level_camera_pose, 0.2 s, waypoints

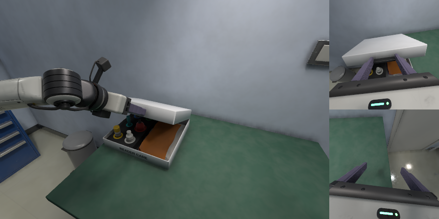R 529 351 150, 28 88 37, 79 1 -61, 128. L -118 279 448, 31 63 71, 92 0 -40, 80. Base. Head 22 32. Camera 502, 0 53 85, 100 0 0
R632588287528588537579501439128 L470570362531563571592500460080 B500500500 E500500

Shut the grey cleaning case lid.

L469576358530566569592500460075 E499500
